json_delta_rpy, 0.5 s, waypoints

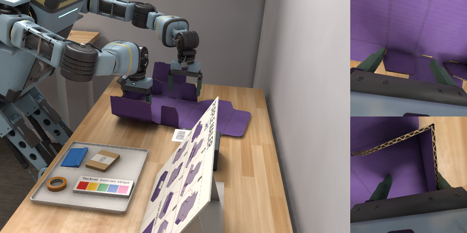R 463 -98 13, 3 0 -100, -98 19 -3, 80. L 622 42 45, 1 0 -100, -99 15 -1, 105. Base. Camera 815 -1403 656, -14 88 -45, 98 18 4

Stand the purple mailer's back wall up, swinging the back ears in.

{"right": {"position": {"x": 0.4, "y": -1.1, "z": -10.7}, "rotation": {"roll": 0.1, "pitch": 1.2, "yaw": 0.0}}, "left": {"position": {"x": -42.6, "y": 6.8, "z": 40.5}, "rotation": {"roll": 0.3, "pitch": 0.6, "yaw": 0.0}, "grip": 0.77}, "base": {"forward": 0.0, "left": 0.1, "turn_left": 0.0}}
